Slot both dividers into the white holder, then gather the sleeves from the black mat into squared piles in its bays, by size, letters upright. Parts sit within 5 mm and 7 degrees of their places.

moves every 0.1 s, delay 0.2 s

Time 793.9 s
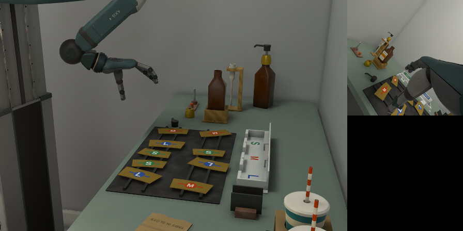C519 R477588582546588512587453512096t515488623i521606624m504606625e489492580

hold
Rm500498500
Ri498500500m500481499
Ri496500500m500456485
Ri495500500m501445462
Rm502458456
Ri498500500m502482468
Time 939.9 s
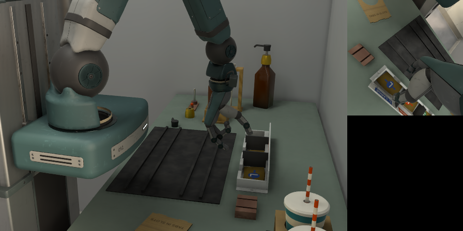C519 R540599505565576495425565514040t515509624i515584625m507543574e487468478

R464496490499495501500
R475500493500497501500
R487501496500498500500
hold
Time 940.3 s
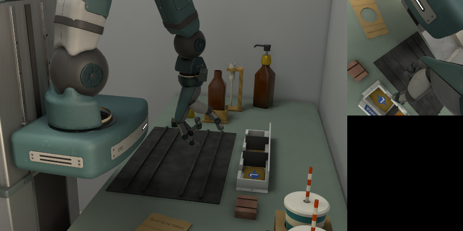C519 R524597501565576500424565509040t515509624i515584625m507543574e476463472

hold
hold
hold
hold
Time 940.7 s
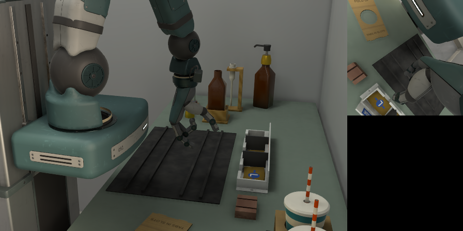C519 R523597500565576501424565508040t515509624i515584625m507543574e475463472

hold
hold
hold
hold
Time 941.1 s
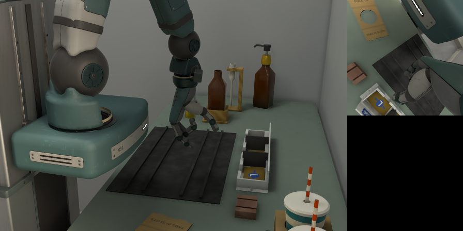C519 R523597500565576500424565508040t515509624i515584625m507543574e475463472

hold
hold
hold
hold
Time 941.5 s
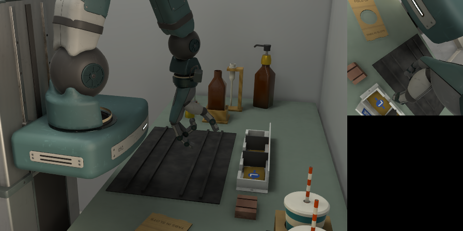C519 R523597500565576500424565508040t515509624i515584625m507543574e475463472

done
